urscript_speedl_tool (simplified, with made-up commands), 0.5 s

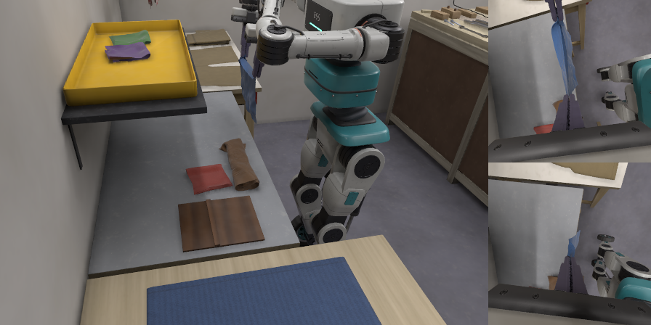R 8 498 1504, -11 98 -17, 97 14 19, 3. L 51 499 1301, -17 98 12, 97 14 21, 2. Base. Camera 756, 1 56 83, 100 -1 0

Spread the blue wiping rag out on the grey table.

right: speedl(in_tool([0.000, 0.001, -0.001, 0.01, 0.01, 0.00]), a=5)
right: rq_move(255)
left: speedl(in_tool([0.000, 0.001, -0.001, 0.01, 0.00, 0.01]), a=5)
left: rq_move(244)
set_base([0.000, 0.000, 0.000])
